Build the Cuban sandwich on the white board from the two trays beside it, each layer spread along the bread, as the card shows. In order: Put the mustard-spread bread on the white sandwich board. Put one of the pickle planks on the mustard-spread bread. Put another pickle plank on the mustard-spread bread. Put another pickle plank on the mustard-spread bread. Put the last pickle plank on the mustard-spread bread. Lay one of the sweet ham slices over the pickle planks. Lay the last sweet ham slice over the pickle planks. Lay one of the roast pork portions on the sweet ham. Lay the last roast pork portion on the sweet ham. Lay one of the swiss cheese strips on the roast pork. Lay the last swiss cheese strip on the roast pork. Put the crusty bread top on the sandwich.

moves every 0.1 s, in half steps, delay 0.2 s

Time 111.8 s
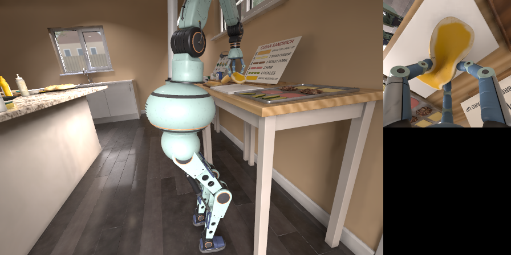C519 R568514539500600500592500538051t500459647i525515647m475516647e530390491

R502544468500526500500
R501560480498510500500
R500556490i499499500
R501540496500500500500
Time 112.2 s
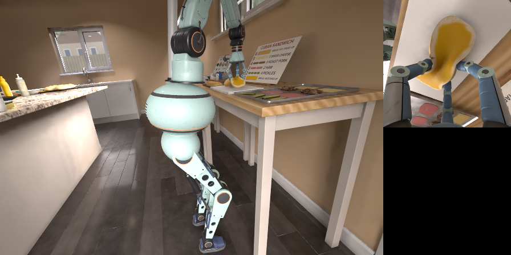C519 R568525532500600499598500519051t500459647i525515647m475515647e534392492

R500522498
hold
hold
R500478500
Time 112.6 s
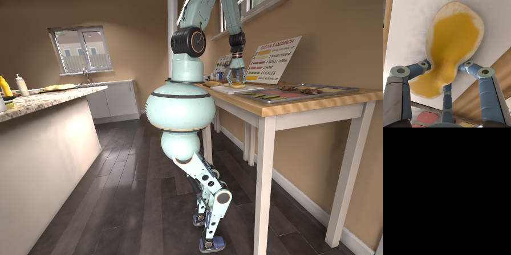C519 R568528531500600500598500519051t500459647i525516647m475516647e537395494

R497454504
R487442518
R473446538
R459468560
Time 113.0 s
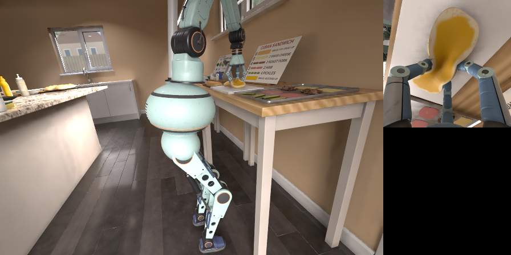C519 R567520533500600500598500519051t500459647i525515647m475516647e532391491

R454496567
R467520549
R484534522
R495538505
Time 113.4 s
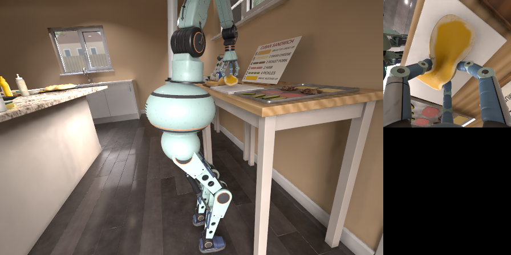C519 R558519545501600499598500519051t500459647i525515647m475516647e529391495

R500534502
R500534500
R498530500
R500520500
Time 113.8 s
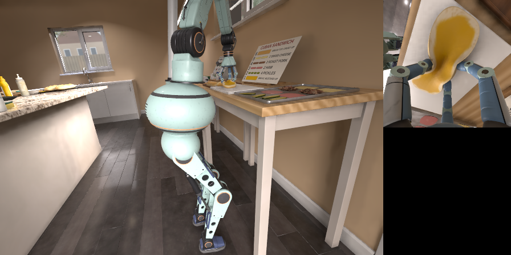C519 R558526546500600500598500519051t500459647i525515647m475515647e532395500

hold
hold
hold
Rt500500499i502500500m498500500
Rt500491500i513506501m487506501
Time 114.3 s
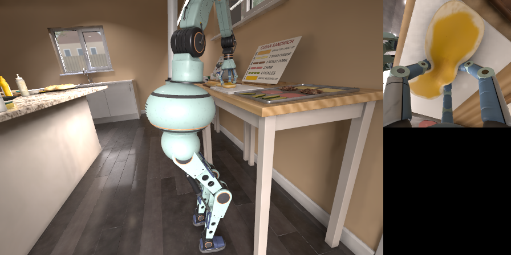C519 R558528546500600500598500519051t500459647i525516647m475516647e533396502

Rt500482500i525513500m475513500
Rt500481500i526514499m474514499
Ri519511498m480511498
Ri509505499m491505499
hold
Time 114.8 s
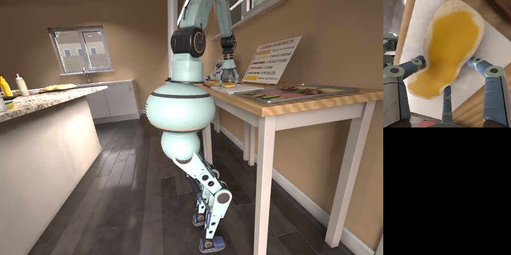C519 R558529546500600500598500519100t500440647i549528647m451529647e533396502

hold
hold
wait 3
R500488500
R500472500
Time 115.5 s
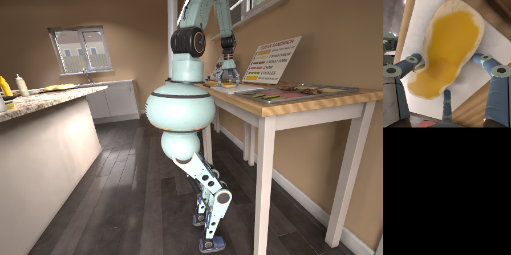C519 R558529546500600500598500519110t500437647i555532647m445532647e533396502

R500450500
R500434500
R498434500
R500446500
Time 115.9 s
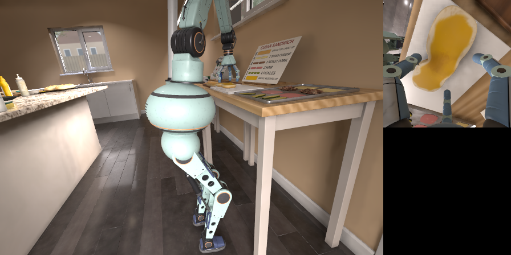C519 R558517546500600500598500519110t500437647i555532647m445532647e529392496

R502470500
hold
R500500500
hold
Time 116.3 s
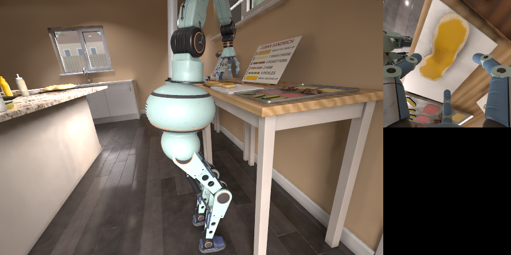C519 R558511546500600500598500519110t500437647i555532647m445532647e526389492

hold
hold
R505502481t500507500i491495500m509495500
R514504456
R521506428i496498500m504497500
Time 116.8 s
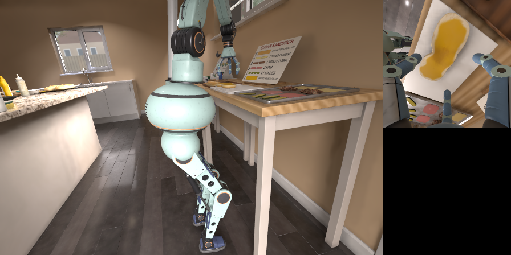C519 R558511544500600500598500519106t500439647i553531647m447531647e526389491

R526506409t500501500i497498500m502498500
R531508394500498500500
R532510386t500502500
R533510382t500504500m501500500
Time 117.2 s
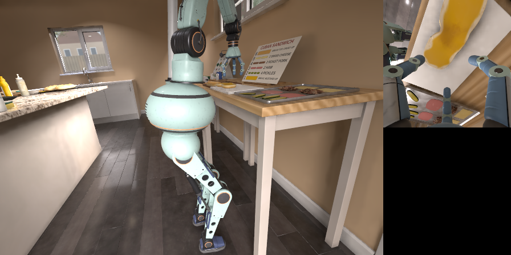C519 R565513522500600501598500520094t500443647i546527647m453527647e525386482

R535510380t500505500i493496500m507496500
R535510382498498500500t500502500i500501500m501500500
R535510380i501501500
R535510380
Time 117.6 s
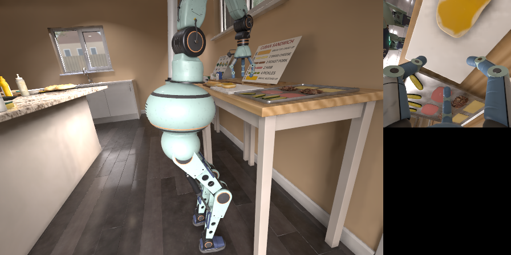C519 R572515496499600501598500521086t500447647i544525647m456525647e524385474

R533510380
R533510380496498499500i501500500
R535510380
R535512380498498500500
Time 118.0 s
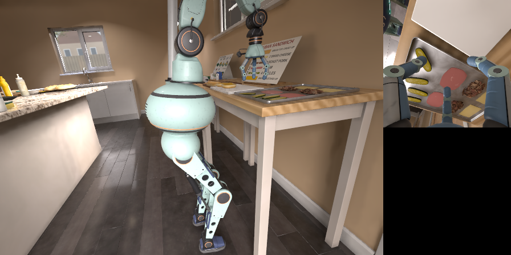C519 R579518471499600501598500521089t500447647i545526647m455526647e527385468

R535512380
R531518390
R527524403
R523526427
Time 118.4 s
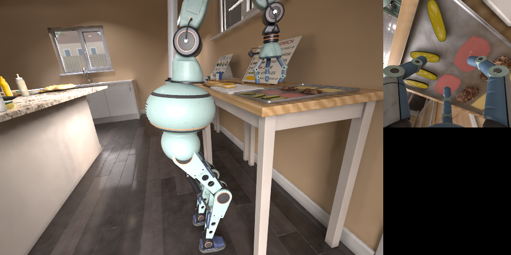C519 R586521446499600501598500522089t500447647i545526647m455526647e536388460

R517524448
R508514475
hold
R500500500
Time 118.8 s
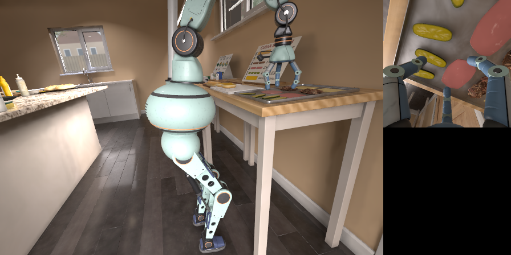C519 R589525437499600501598500522089t500447647i546526647m455526647e542392455

hold
Rt500489500i492495500m508495500
Rt500494501i491495501m509495501
Rt500496501i495497503m505497503
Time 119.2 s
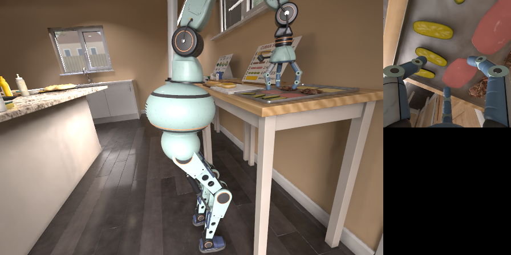C519 R589525437500600500598500522087t500441647i542524647m458524647e542392455

Rt500497501i495497502m505497502
Rt500496501i494497502m505497502
Rt500495501i492496501m507496501
Rt500495501i492496501m508496501
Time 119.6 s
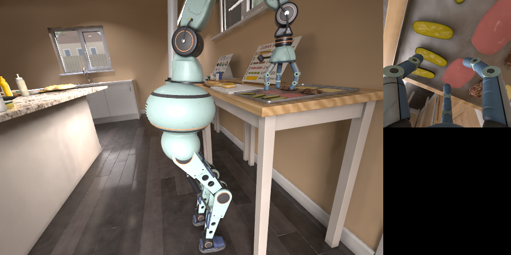C519 R589525437500600500598500522081t500438648i536521649m464521649e542392455

Rt500494500i491495500m509495500
Rt500493499i491495499m509495499
Rt500493499i491494499m509494499
Rt500494500i491494499m509495499
